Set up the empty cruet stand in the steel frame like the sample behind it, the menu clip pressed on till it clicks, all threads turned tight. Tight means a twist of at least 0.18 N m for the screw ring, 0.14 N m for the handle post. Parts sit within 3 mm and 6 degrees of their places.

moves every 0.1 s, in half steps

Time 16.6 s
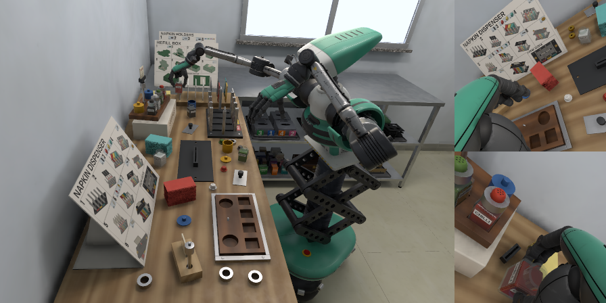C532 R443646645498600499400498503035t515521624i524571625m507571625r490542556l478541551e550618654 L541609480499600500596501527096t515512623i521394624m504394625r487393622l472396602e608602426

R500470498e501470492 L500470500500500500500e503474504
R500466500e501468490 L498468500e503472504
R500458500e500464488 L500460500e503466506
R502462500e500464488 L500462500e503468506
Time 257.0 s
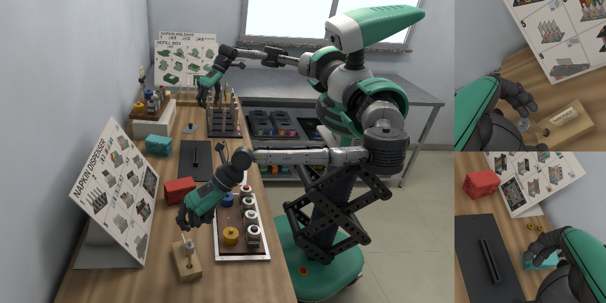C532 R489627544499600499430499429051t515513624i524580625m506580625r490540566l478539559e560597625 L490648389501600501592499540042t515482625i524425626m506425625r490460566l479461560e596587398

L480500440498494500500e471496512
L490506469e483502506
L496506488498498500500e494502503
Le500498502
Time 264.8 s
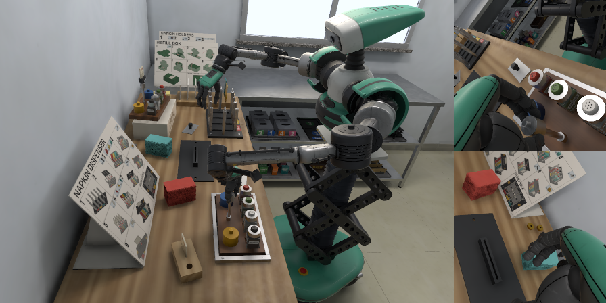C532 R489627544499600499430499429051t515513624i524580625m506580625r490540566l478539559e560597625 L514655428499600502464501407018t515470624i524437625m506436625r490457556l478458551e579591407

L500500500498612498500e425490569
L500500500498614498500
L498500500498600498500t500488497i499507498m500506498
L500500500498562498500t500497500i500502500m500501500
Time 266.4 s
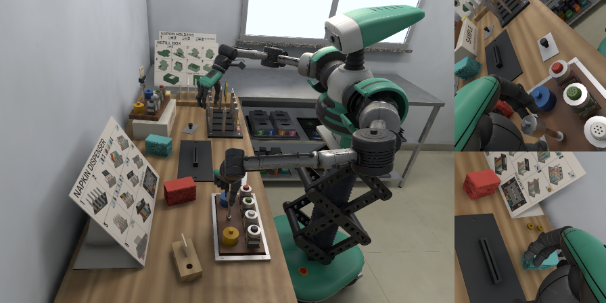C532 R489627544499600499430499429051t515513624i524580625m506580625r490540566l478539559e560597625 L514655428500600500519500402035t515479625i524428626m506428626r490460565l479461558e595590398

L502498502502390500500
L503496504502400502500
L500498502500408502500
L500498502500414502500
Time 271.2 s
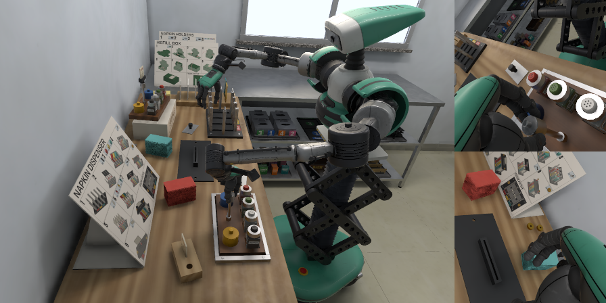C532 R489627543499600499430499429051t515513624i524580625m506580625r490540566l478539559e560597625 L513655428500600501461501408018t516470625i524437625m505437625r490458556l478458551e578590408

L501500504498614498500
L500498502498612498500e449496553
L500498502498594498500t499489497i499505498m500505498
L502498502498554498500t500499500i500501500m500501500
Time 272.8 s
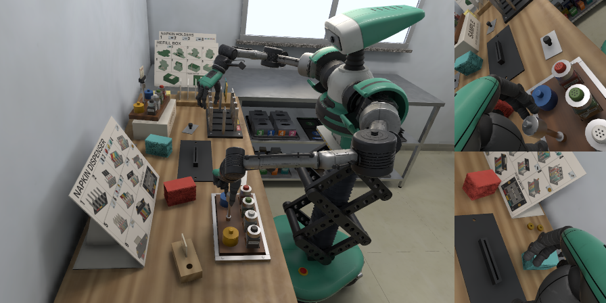C532 R489627544499600499430499429051t515513624i524580625m506580625r490540566l478539559e560597625 L513655428502600499524499403035t515479625i524429626m506428626r490461564l479462558e595590398

L502498502502392502500
L502498502502400502500l500499501e574498480
L502500502500408502500r500499501
L500498502498412502500
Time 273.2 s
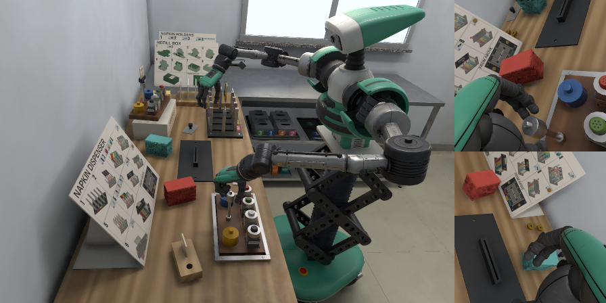C532 R489627544499600499430499429051t515513624i524580625m506580625r490540566l478539559e560597625 L513655428501600500582499443035t515479625i524429626m506428626r490460566l478461559e611591393

L502500502498416500500
L500498500498416500500
L500498500498412502500
L498498502500408502500
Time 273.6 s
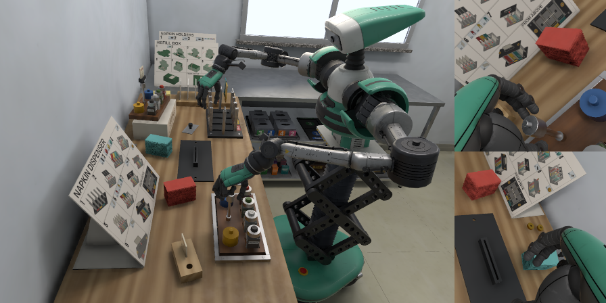C532 R489627544499600499430499429051t515513624i524580625m506580625r490540566l478539559e560597625 L514655428502600500600498492035t515479625i524429626m506428626r490459566l478461559e613591393

L499498504500400500500
L498500502498392498500t500497500i500502500m500503500e420476519
L498500500496388499500t500495499m500502499
L498498498496388499500t499498500m500502500
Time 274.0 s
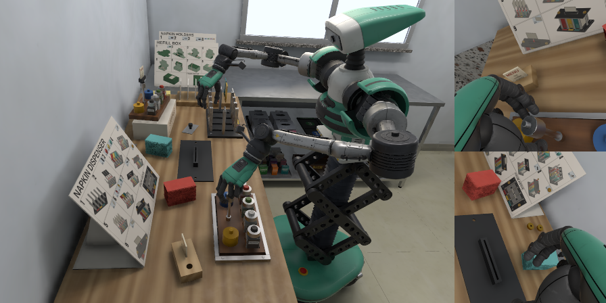C532 R489627544499600499430499429051t515513624i524580625m506580625r490540566l478539559e560597625 L513655428501600501580498560033t516477625i524430626m506430626r490459566l478461559e600588396

L502500500498388498500t500495499i500503499m500503499e398484548
L502498500498390498500t499500500i500501500m500501500
L500496500496424499500
L500500502498466498500t500501500
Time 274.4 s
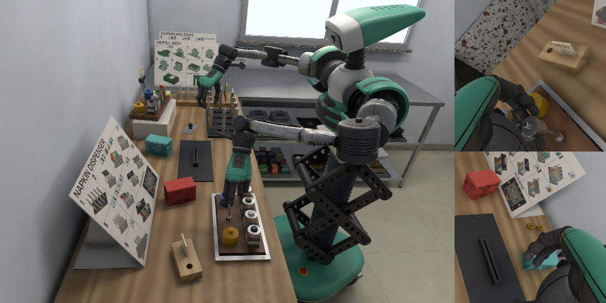C532 R489627544499600499430499429051t515513624i524580625m506580625r490540566l478539559e560597625 L513655428500600500512500599028t515474624i524432625m506432625r490459566l478461559e583586405

hold
hold
L502498498500502498500t500499500i500502500m500501500
L502498498500504498500t500496500i500506500m500505500
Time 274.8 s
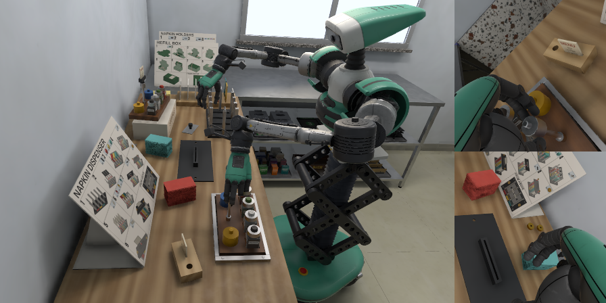C532 R489627543499600499430499429051t515513624i524580625m506580625r490540566l478539559e560597625 L513655428501600500509500600028t515474624i524432626m506432625r490459566l478461559e582586406

hold
L502498500498502500500t500496500i500506500m500505500
L502498500498500500500t500502500i500501500m500505500
L502500500498506500500t500496499i499503499m500502499
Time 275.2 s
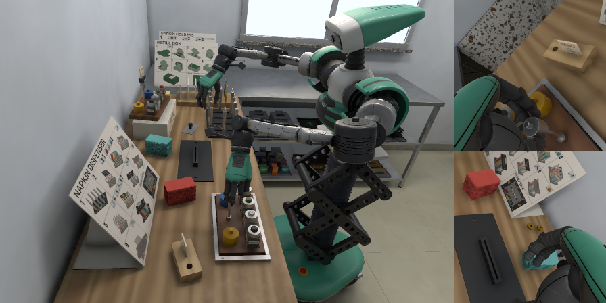C532 R489627544499600499430499429051t515513624i524580625m506580625r490540566l478539559e560597625 L514654428501600499510501599021t515473625i524437626m507437626r490459566l478461559e583586405

L500500500500542500500t501488497i499506498m500503498r500500498l501500498
L500500502502582500500t501483495i499508497m499505497r500500497e564496463
L502498500502604500500r500500497l501500497
L502498500500610500500t501483495i498509497m500506497r500500497
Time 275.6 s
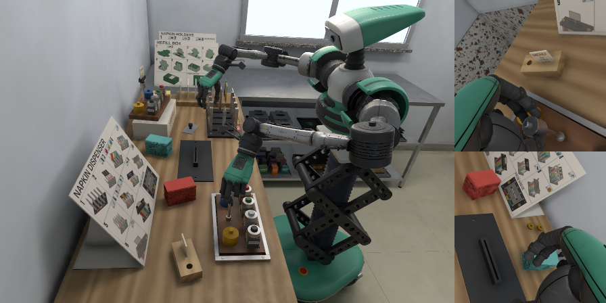C532 R489627544499600499430499429051t515513624i524580625m506580625r490540566l478539559e560597625 L514655428502600500555499584018t516471624i524437625m506437625r490460563l479461557e593586399

L502498502500612500500m500507497r500500497l500500498
L502498502502612500500r500500497l500500498
L502498500502604502500r500500497l500499498
L502498500502596502500
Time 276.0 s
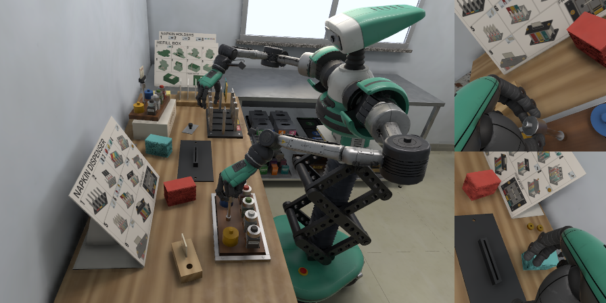C532 R489627543499600499430499429051t515513624i524580625m506580625r490540566l478539559e560597625 L514655428502600499598498521018t516470624i523437625m506437625r490460560l479460554e610591394

L502498500502588500500t500484495i499510497r500499497l500499498
L502498500502584500500
L502498498502584500500
L502500500502586500500r500499499l500499498
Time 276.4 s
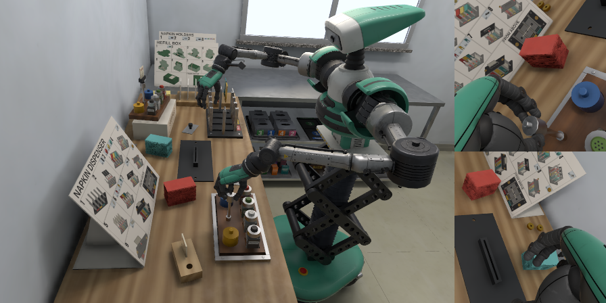C532 R489627544499600499430499429051t515513624i524580625m506580625r490540566l478539559e560597625 L514655428501600498592498461018t515470624i524437625m506437625r490459557l478459552e613592393

L500500500504588499500
L500498500504592499500
L502498500502600498500r499499499
L502498500502608498500e409494529
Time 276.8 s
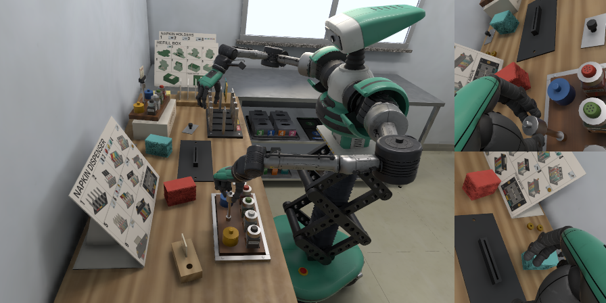C532 R489627544499600499430499429051t515513624i524580625m506580625r490540566l478539559e560597625 L514655428501600499549498413018t515470624i524437625m506437625r490458556l478458551e603591395

L500498502502612498500
L500498502502614500500
L502498502502612500500e401504556
L502500502500612498500
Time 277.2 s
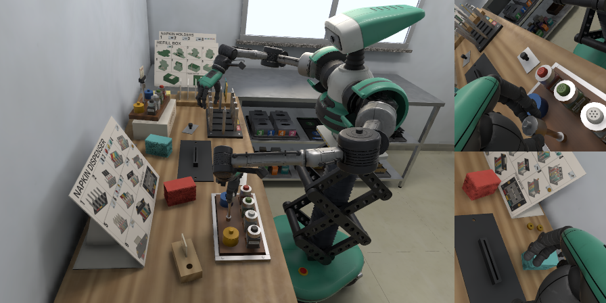C532 R489627543499600499430499429051t515513624i524580625m506580625r490540566l478539559e560597625 L514655428500600500472500404018t515470624i524437625m506437625r490457556l478458551e583591404

L500498502498612498500e414492568
L500498500498612498500
L502498500500612498500e445490556
L502498500500596498500t501490497i499506498m500504498
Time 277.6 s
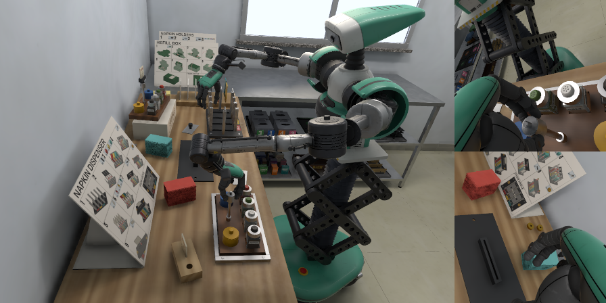C532 R489627544499600499430499429051t515513624i524580625m506580625r490540566l478539559e560597625 L513655428501600500417501445018t515470624i524438625m506437625r490457556l478458551e569590417

L500498500498558498500t500498500i500501500m500501500
L502498500498522500500t500501500i500499500m500499500
Lt500501500i500498500m500498500
L502500500500484500500t500501500i500498500m500498500
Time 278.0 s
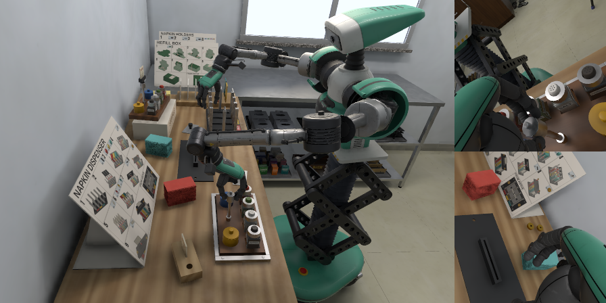C532 R489627544499600499430499429051t515513624i524580625m506580625r490540566l478539559e560597625 L514655428501600500403501477022t515473624i524436625m506436625r490457556l478458551e567590419

L500500500498440500500t500501500i500497500m500497500
L500500500498404500500t500506500i500493500m500494500r500501502l500501502e532504465
L502500498500388500500r500501504l500501503
L502498500500386502500t500503500m500496500r501503505l501502506
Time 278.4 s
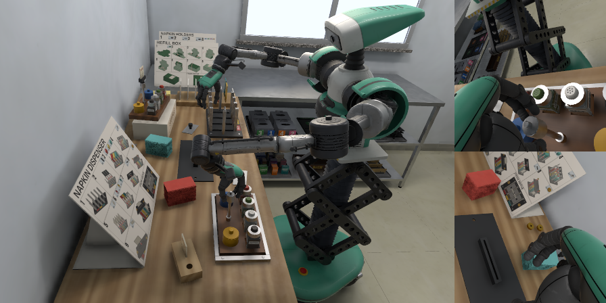C532 R489627544499600499430499429051t515513624i524580625m506580625r490540566l478539559e560597625 L513655428501600499423500437030t514476624i524431625m506431625r490458557l478459552e572591413

L502498500500386502500r500501506l501501504e582500432
L500498500500388502500i499499500l500500503
L500498500502386502500r500499503l500500502e599496442
L500496500502386502500r500500502
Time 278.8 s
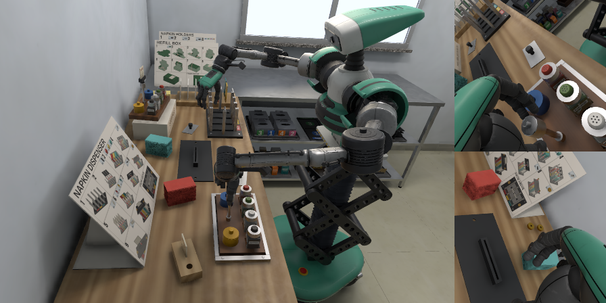C532 R489627544499600499430499429051t515513624i524580625m506580625r490540566l478539559e560597625 L513655428502600498502498400035t514478624i524428625m506428625r490459564l478460557e590590401

L502496502500386502500r500500502
L502500502500390502500l500500501
L502498502501398504500r500500501
L500498500501406504500
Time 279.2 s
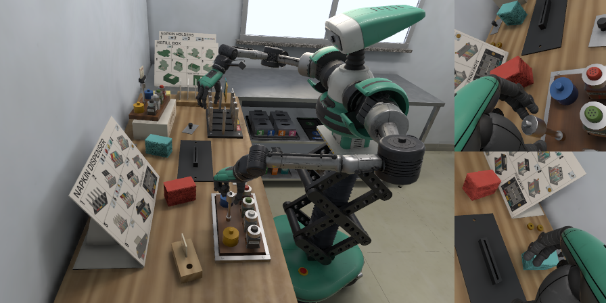C532 R489627544499600499430499429051t515513624i524580625m506580625r490540566l478539559e560597625 L514655428502600499571498430035t514478624i523428625m506428625r490460566l478460559e608591394

L500496502500412502500
L500498502500416502500l501501501
L500498502498416502500
L499498504498414502500e492492499
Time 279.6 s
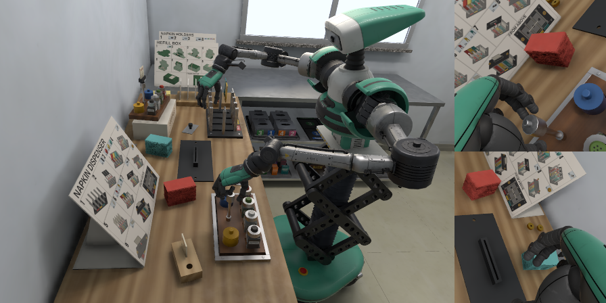C532 R489627544499600499430499429051t515513624i524580625m506580625r490540566l478539559e560597625 L514655428502600500599498483035t514478624i523428625m506428625r490460566l479461560e614592393

L499498504498410502500
L498498502498402500500
L500500500498392500500t501499500i500501500e427478516
L498498500498388500500
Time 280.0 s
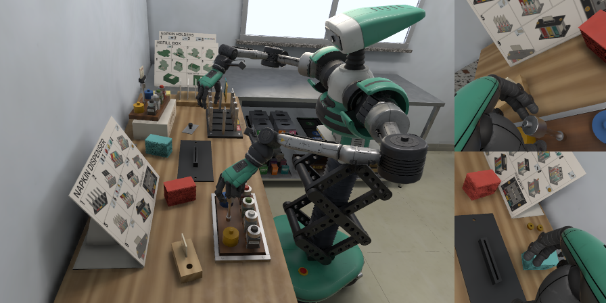C532 R489627544499600499430499429051t515513624i524580625m506580625r490540566l478539559e560597625 L514655428501600500591499541035t514478624i523428625m506428625r490460566l479461560e605589395

L498498500498388500500t501493499i500504499m500502499r500500499l500500499
L500500500498388498500t500498500i500503500m501502500r500501500l500499500e397480546
L502500500498388498500t500496499r500500499
L500498502497418496500t500502501i500499501m500499501r500500501l500500501
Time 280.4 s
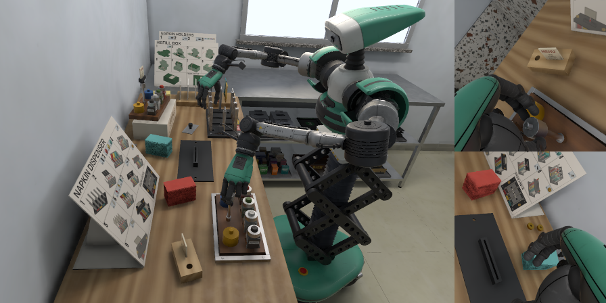C532 R489627544499600499430499429051t515513624i524580625m506580625r490540566l478539559e560597625 L513655428500600500525500597029t515474624i523431625m507430625r490460566l479460560e586586403

L503500504497462496500t500499500i500501500m499500500r500499500
Lt501492499i500505499m500504499r500500498l500500498
Lt500501500i500501500m500502500r500500499l501500500
Lr500500501
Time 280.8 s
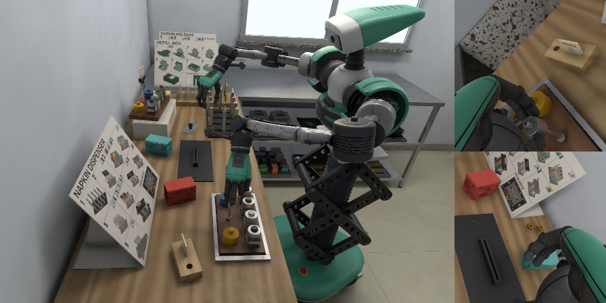C532 R489627544499600499430499429051t515513624i524580625m506580625r490540566l478539559e560597625 L514655428501600499508501600024t516472624i523434625m506432624r490460565l479461559e582586406

Ll500500501
Lt500497501i500504500m500503501
L500500498500502500500t500496500i500506499m500504500
Lt500494500i500506500m500505500
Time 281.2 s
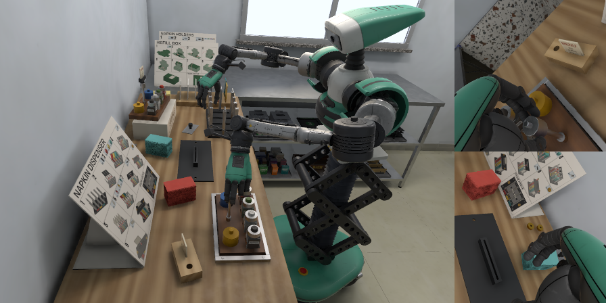C532 R489627544499600499430499429051t515513624i524580625m506580625r490540566l478539559e560597625 L514655428501600499509501600023t515473625i524435625m506434625r490460566l478461560e582586406

L500500498502502500500t500499500i500501500m500505500
Lm500505500
Lt500496499i500503499m500501499
L500500500500512502500t501488497i499506499m500503498r500500498l501500498
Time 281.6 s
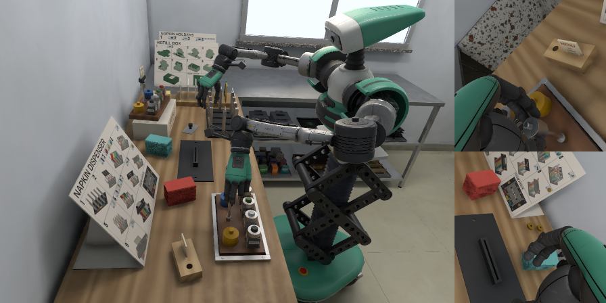C532 R489627544499600499430499429051t515513624i524580625m506580625r490540566l478539559e560597625 L513655428501600500510500600021t515473625i524437625m506438626r490460566l478461560e582586405

L500500500500552502500t501483495i499508498m500505497r500500497
L500498500502588500500r500500497l501500497e573500458
L502498500502606500500i499507498m500506498r500500497
L500500500500612502500t501483495i499508497m500507497r500500497l500500497
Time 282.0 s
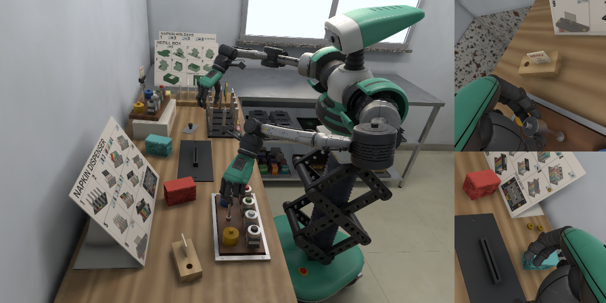C532 R489627544499600499430499429051t515513624i524580625m506580625r490540566l478539559e560597625 L513655428502600500558499582018t516471624i524438626m506437625r490460563l479461557e594587399

L500500502500614502500t501481494i499509497m500508497r500500497
L502498502502610502500t501480494i498509497r500500497l500500498
L502498500502604502500r500500497l500499498
L502500500502596502500i498510497l500499498e543506492
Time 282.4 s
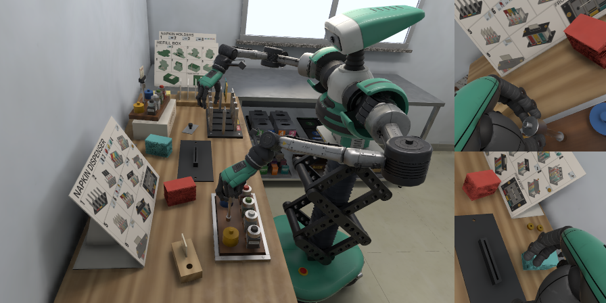C532 R489627543499600499430499429051t515513624i524580625m506580625r490540566l478539559e560597625 L513655428502600500598498518018t516470624i524438625m506437625r490460559l479460554e611591393

L502498498500590502500t501481494r500499498l500499498
L502498498500586502500
L500500498502584500500
L500500500502586500500m499509496r499499499l500499499
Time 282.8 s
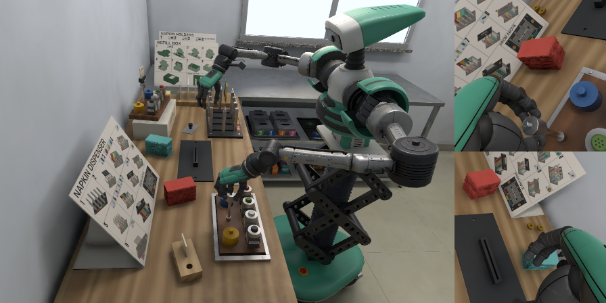C532 R489627544499600499430499429051t515513624i524580625m506580625r490540566l478539559e560597625 L514655428501600499590499457018t516470624i524437626m507437625r490459557l478459552e613591393

L500500500502588500500
L500500500502596500500
L500500500502604500500t500482494r500498499
L500500500502610500500
